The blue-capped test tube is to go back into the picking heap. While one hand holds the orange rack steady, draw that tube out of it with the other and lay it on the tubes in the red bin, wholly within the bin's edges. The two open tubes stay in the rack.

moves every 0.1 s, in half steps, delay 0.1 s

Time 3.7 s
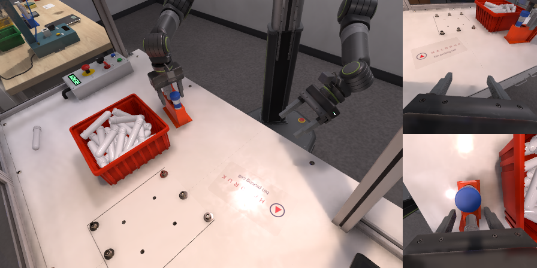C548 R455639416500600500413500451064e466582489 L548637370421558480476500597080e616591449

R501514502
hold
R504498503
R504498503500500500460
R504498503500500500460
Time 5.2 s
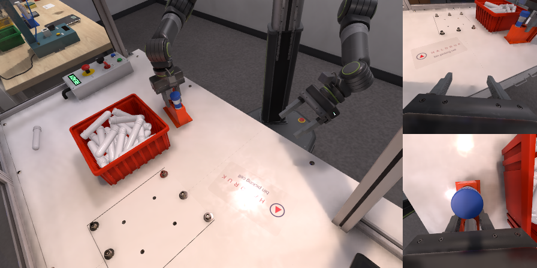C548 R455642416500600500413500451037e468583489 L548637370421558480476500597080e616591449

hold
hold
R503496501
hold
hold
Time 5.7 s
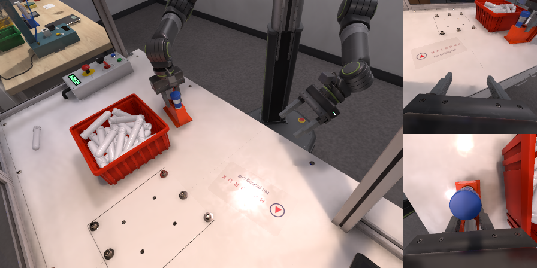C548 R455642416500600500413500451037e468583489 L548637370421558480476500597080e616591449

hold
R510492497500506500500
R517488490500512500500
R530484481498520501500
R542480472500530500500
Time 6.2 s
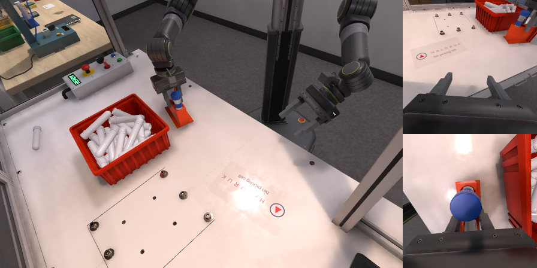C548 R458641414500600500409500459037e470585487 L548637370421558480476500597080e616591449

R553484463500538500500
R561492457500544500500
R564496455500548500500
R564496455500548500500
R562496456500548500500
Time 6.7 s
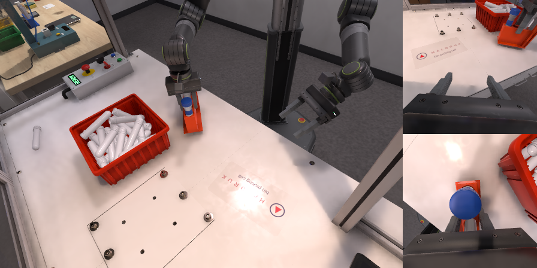C548 R474639402500600500400500500037e482590475 L548637370421558480476500597080e616591449

R564496455500548500500
R564494455500548500500
R564494455500548500500
R565496457498548501500
R565496457498550501500
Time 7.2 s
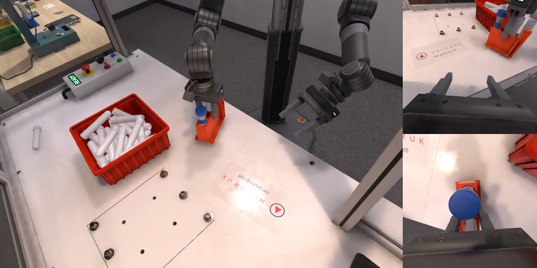C548 R489639390500600500409500540037e493592464 L548637370421558480476500597080e616591449

R563496458499550498500
R563494458499548498500
R563494458500548500500
R565494457500548500500
R565494457500548500500
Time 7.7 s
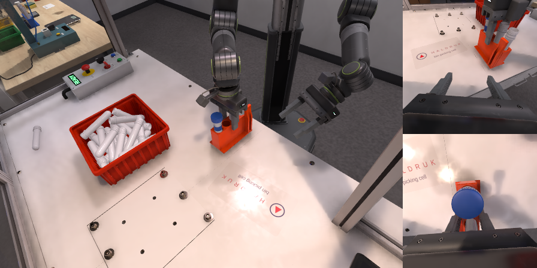C548 R507639378500600500437500578037e508590452 L548637370421558480476500597080e616591449

R564496459497546499500
R558502465497542499500
R548508471500534500500
R532506480500524500500
R519502489499514498500
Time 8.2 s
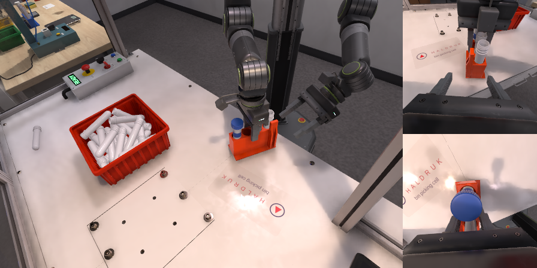C548 R522641367500600500471500596037e519585442 L548637370421558480476500597080e616591450

R511498499499506498500
hold
hold
hold
R501496502
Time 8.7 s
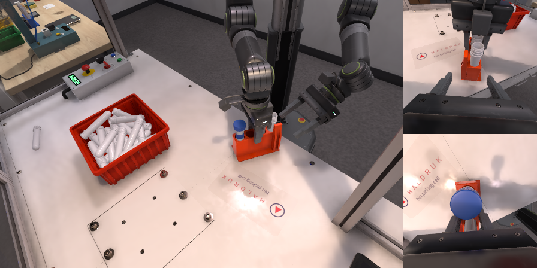C548 R523642366500600500475500597037e521584440 L548637370421558480476500597080e616591450

hold
L497500502
L488506502
L475512500
L463520495
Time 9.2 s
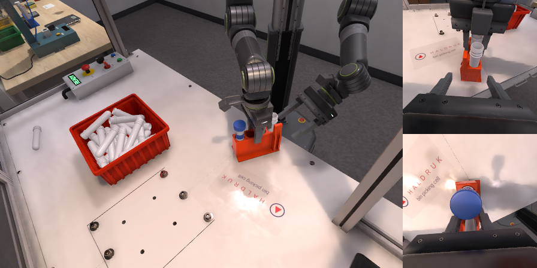C548 R523642366500600500475500597037e521584440 L546639370421558480476500597080e615590449

L459522496
L466522496
L477516499
L488508500
L497502502
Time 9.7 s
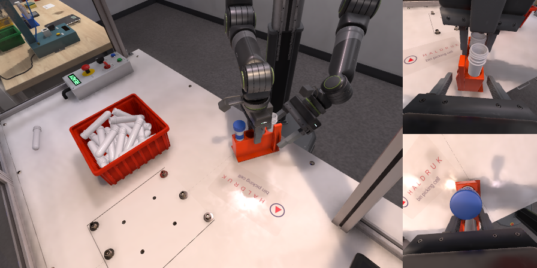C548 R523642366500600500475500597037e521584440 L537645368421558480476500597080e611583439

L502498503
hold
hold
L503494505500500500460
L503494505500500500460
L503494505500500500460
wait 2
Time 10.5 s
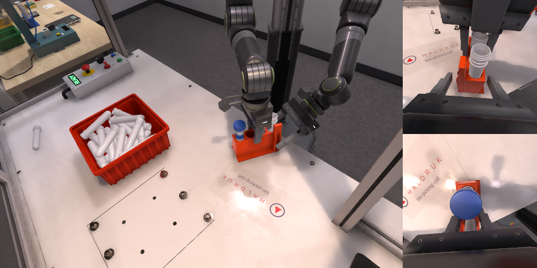C548 R523642366500600500475500597037e521584440 L536646367421558480476500597080e610580437

L504496507499500503460
L504496507499500503460
L506494506500500500490
L505494504500500500490
L503494505500500500490
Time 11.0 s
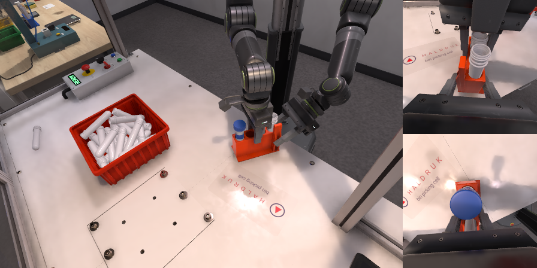C548 R523642366500600500475500597037e521584440 L536646367421558480476500597054e610580437

hold
hold
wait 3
R502498503500500500526
hold
hold
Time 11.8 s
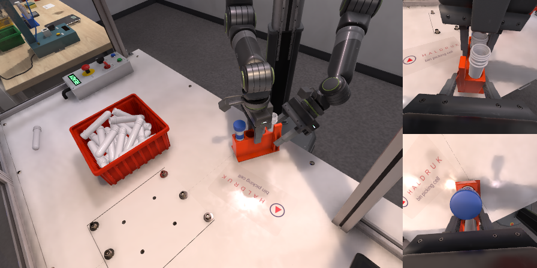C548 R523642366500600500475500597037e521584440 L536646367421558480475500597054e610580437

hold
hold
hold
R502496503
R499486503499502498500
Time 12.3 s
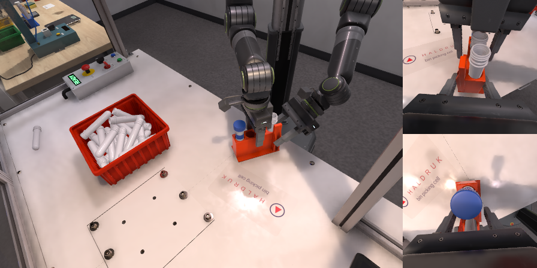C548 R523642366500600500475500597063e521584440 L536646367421558480475500597054e610580437

R497470502501504493500
R491450500502510478500
R486432499503516464500
R484434500503520452500 L503494505
R486446499504522445500
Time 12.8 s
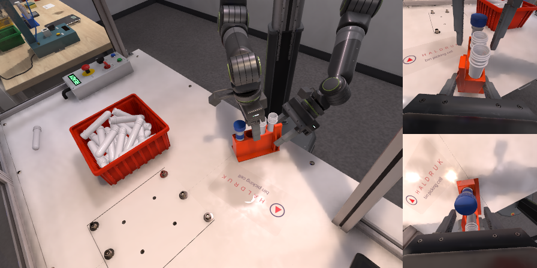C548 R521632366516599501483502598063e513582439 L536646367421558480476500597054e610580437

R486462499504524442500
R485476497503524443500
R486492496500520452500
R487504498502516462500
R490510499502512476500
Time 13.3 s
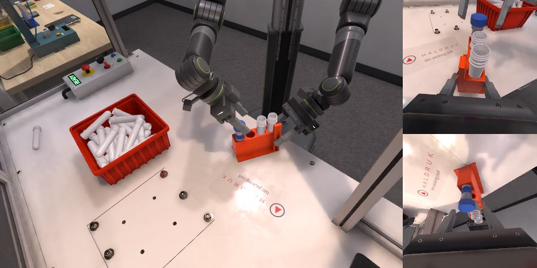C548 R516624364564577495506502600063e494575439 L536646367421558480476500597054e610580437

R494510501499506487460
R497504504499502494460
R500498504500502500460
hold
hold
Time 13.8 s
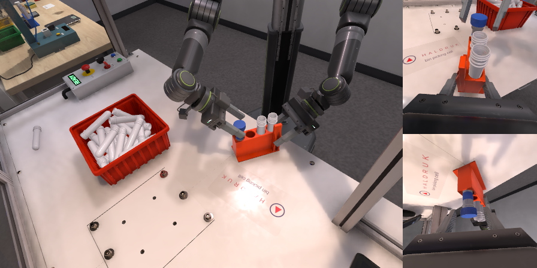C548 R514626364570571492511500599063e493574439 L536646367421558480476500597054e610580437

R505498504500500500460
R504498503500500500460
R502498503500500500490
R503498505500500500490
R503498505500500500490
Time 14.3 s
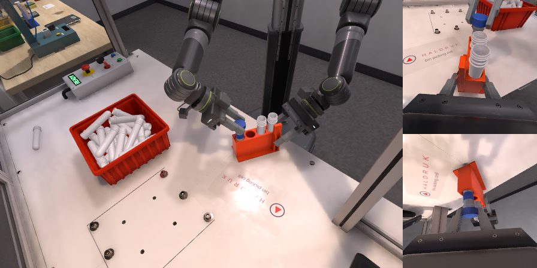C548 R514626364570571492511500599034e493574439 L536646367421558480475500597054e610580437

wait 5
R504488503
R505476504500498500500
R504462503
R502450503
R503438505
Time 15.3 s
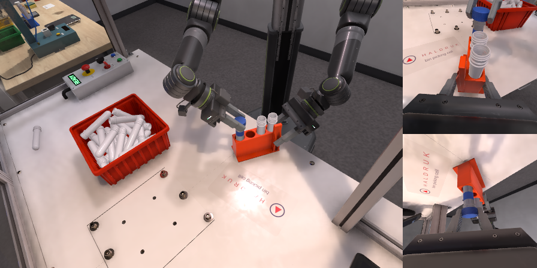C548 R514622364570571493510500599034e492574439 L536646367421558480476500597054e610580437

R503432505
R504434503
R501440502
R494454506498498505500
R480470509497496511500
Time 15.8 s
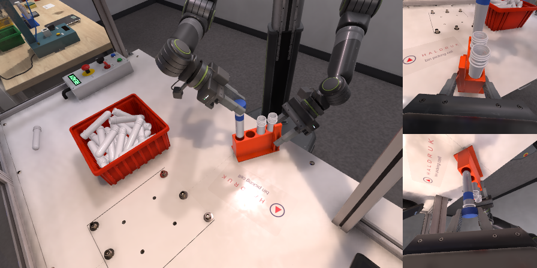C548 R514605364570571493510500599034e488573441 L536646367421558480475500597054e610580437

R456484516496494521500
R434492521494492531500
R413500526495488540500
R405504526493486545500
R401506528491486546500
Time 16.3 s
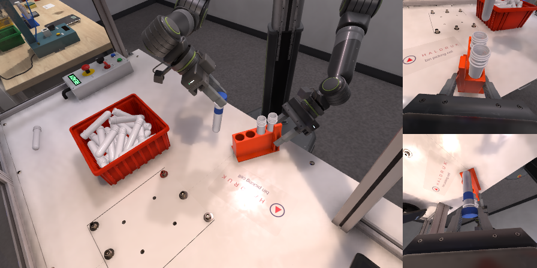C548 R499602368552585494503506600034e482571443 L536646367421558480476500597054e610580437

R399508529491486546500
R401512528494484547500
R400514526494486547500
R400518526492486548500
R400520526491486546500
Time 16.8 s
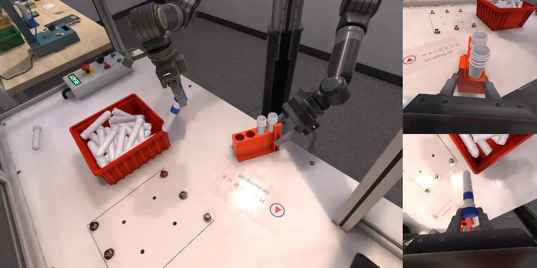C548 R467606375508599491483511598034e473571452 L536646367421558480476500597054e610580437

R399524529491486546500
R398526527492486548500
R400532526492486548500
R402534525491486546500
R406538525491486546500
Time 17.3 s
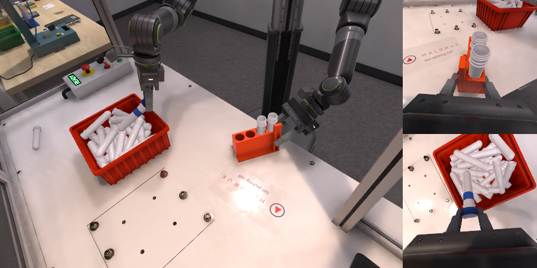C548 R442613381471594483467507594034e470575462 L536646367421558480475500597054e610580437

R412538524492486543500
R436532517493490532500
R463520512495494519500
R485510506497498511500
hold
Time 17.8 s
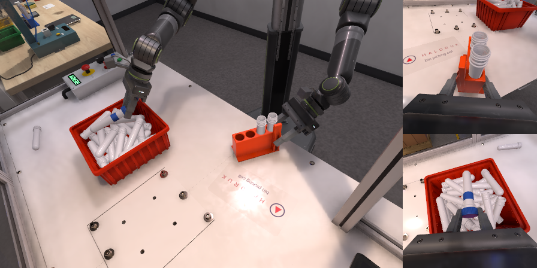C548 R421622385445579473456500590034e469579472 L536646367421558480475500597054e610580437

R504498503
hold
R502496503
hold
R502496503
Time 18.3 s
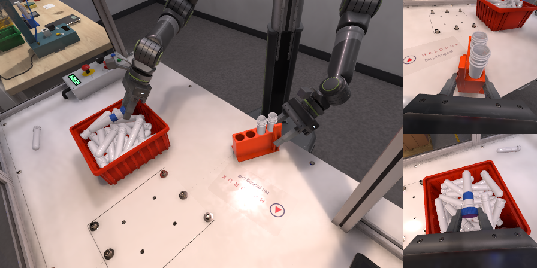C548 R420623385443578472456500590034e469580472 L536646367421558480476500597054e610580437

hold
R502498503
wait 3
R502498503500500500507
R502502503
R504506503
R504508503
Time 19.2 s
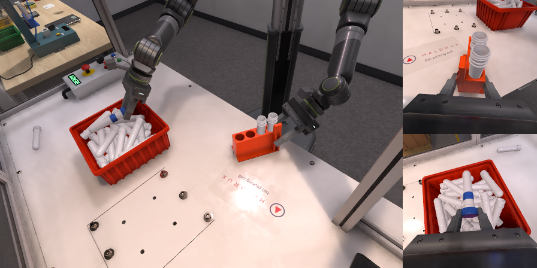C548 R420624386443578472456500590034e469580473 L536646367421558480476500597054e610580437

R502508503
R501506502
R503506501
R504506503
R502506503
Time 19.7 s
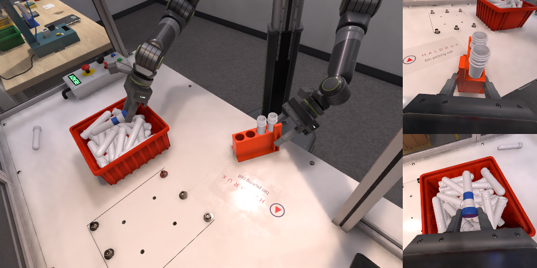C548 R420627385443578472456500590034e470581472 L536646367421558480476500597054e610580437

R502508503
R504508503
R504506503
R502506503
R502506503
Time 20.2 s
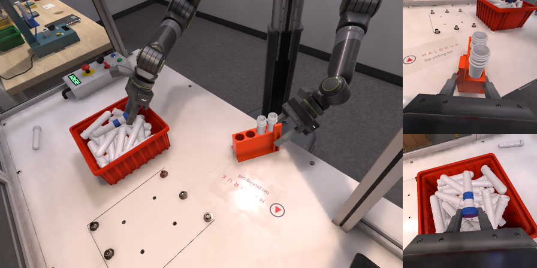C548 R420630385443578473456500590034e471581472 L536646367421558480476500597054e610580437

R504506503
R504508503
R502508503
hold
hold
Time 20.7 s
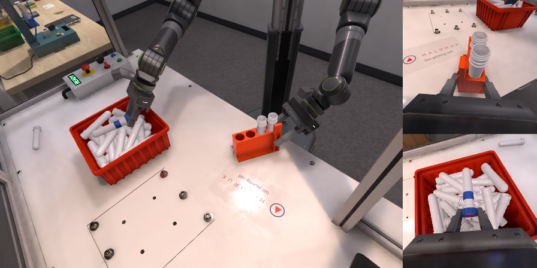C548 R420632386443577472456500590034e472582471 L536646367421558480476500597054e610580437

hold
R504498503500500500514
hold
hold
hold
hold
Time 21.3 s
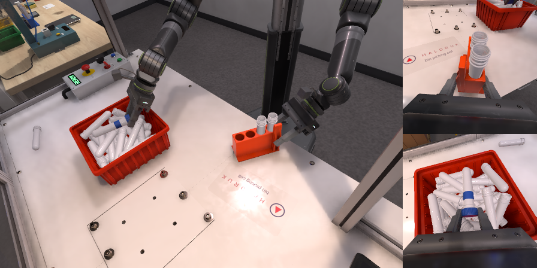C548 R420632386443577472456500590038e472582472 L536646367421558480476500597054e610580437

R501496502
R501494502
R509484504
R519472505
R539458504499500498500
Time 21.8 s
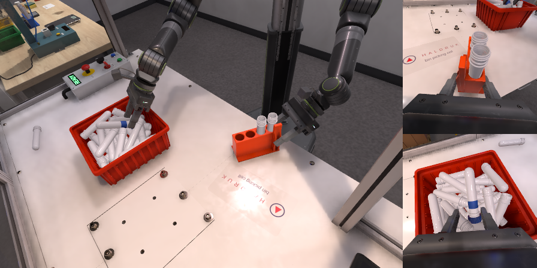C548 R421631386443578472456500590048e472582472 L536646367421558480476500597054e610580437

R560448501500500496516
R579452497504502491500
R590462493506506485500
R596472487506506483500
R597480485507506480500
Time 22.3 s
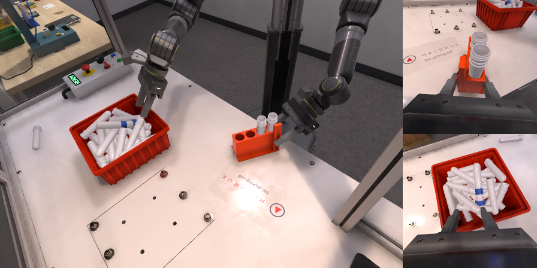C548 R440619385449583476458501591049e477585470 L536646368421558480475500597054e610580437

R599486484509506479500
R600490483507506480500
R600494483507508480500
R600498483509508479500
R600502483508506477500
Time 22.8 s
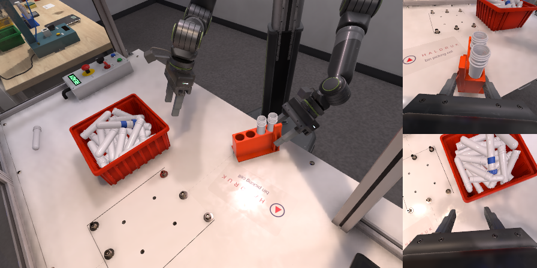C548 R464617380463591484464502593064e487587460 L536646367421558480476500597054e610580437

R598506482506506478500
R597510480507506480500
R597514480507506480500
R597518480507506480500
R597522480507506480500
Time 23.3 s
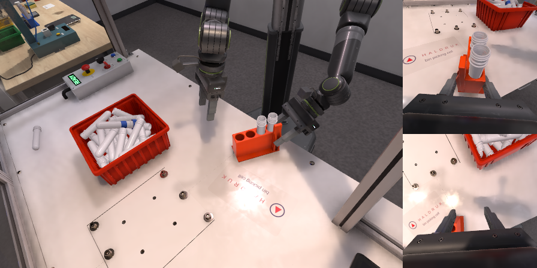C548 R490620375481598493470501595064e501587450 L536646367421558480476500597054e610580437

R593528482505506481500
R589534482505506481500
R582542482504504486500
R569550484502502492500
R550552490502502495500
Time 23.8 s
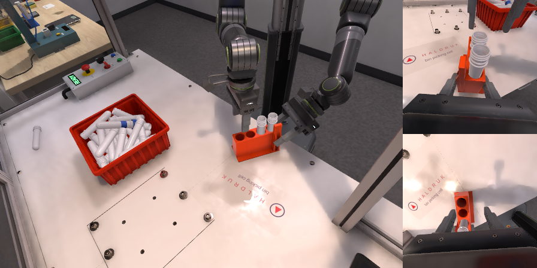C548 R515629369497600499475500597064e515585443 L536646367421558480476500597054e610580437

R529548495
R515534498
R505518502498500501460
R504506503498500501460
R502500503499500498460
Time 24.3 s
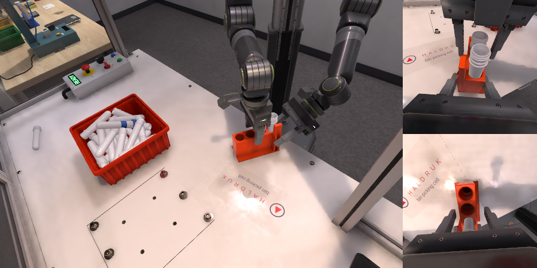C548 R522641367500600500476499597064e520584441 L536646367421558480476500597054e610580437

R502498503499500498460
R502498503500500500460
R503498505501500502490
R501498506501500502490
R500498504500500500490
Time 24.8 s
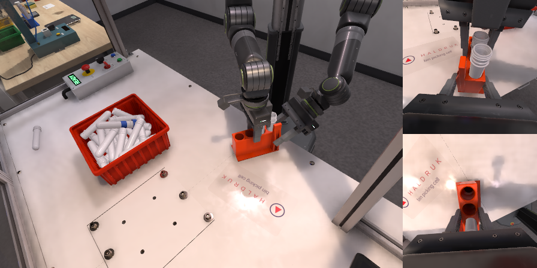C548 R523641367500600500476500597037e520584441 L536646368421558481476500597054e610580437

hold
hold
hold
hold
hold
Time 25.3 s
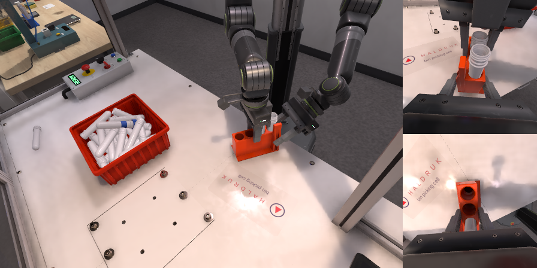C548 R523641367501600500476500597037e520584441 L536646368421558481476500597054e610580437

hold
L505494502498500501526
hold
hold
R501498506
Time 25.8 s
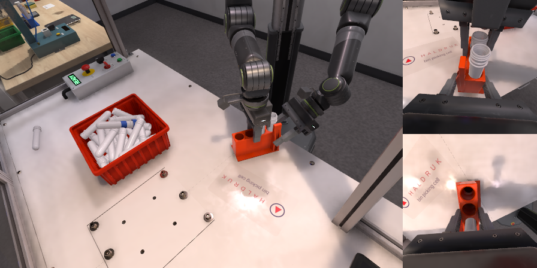C548 R523641367500600499477501597037e520584441 L536646368421558481477500597054e610580437

hold
hold
hold
hold
L506494506
L511490508
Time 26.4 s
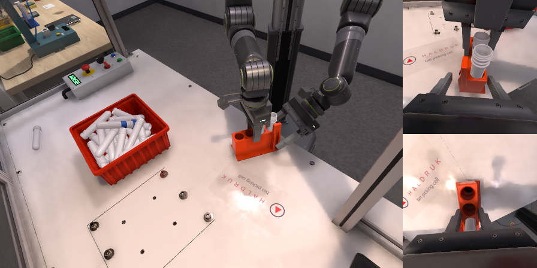C548 R522641367500600500476500597037e520584441 L536646367421557480476500597080e610580437

L521482509
L532474512
R498496505501496502500 L542468513
R493492508501492502500 L548464516
R482488517500484500500 L550462516
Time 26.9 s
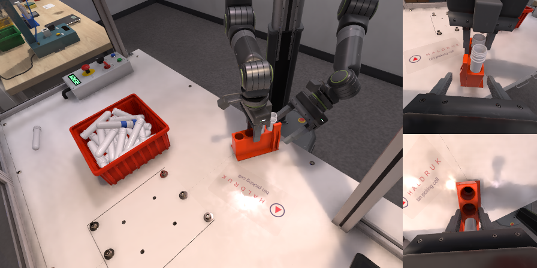C548 R522641368500600500474500597037e520585442 L544640369421558480476500597080e614590448

R468482525500476500500 L542468513
R468484525500476500500 L521482509
R486488512
L501498502
hold
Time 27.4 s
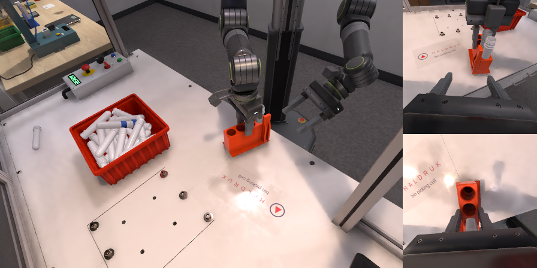C548 R516639372500600500460500592037e516587445 L550635372421558480476500597080e617592452

hold
hold
hold
L501496506
hold
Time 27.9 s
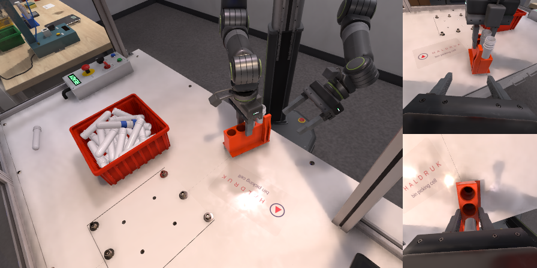C548 R516639371500600500460500592037e516587445 L551635371421557480476500597080e617592452

hold
hold
R495496507500494500500
R485496515500488500500
R473496525500478500500
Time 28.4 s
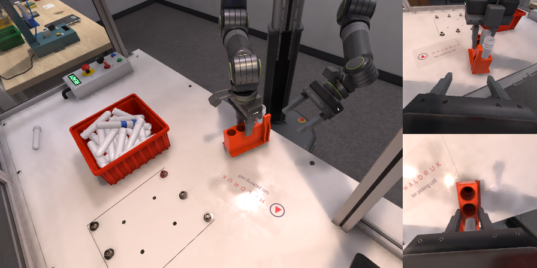C548 R515639372500600500457500590037e514588446 L551635371420557480476500597080e617593452

R460496534500468500500
R447496541500458500500
R443496546500454500500
R441496547500452500500
R440496548500452500500
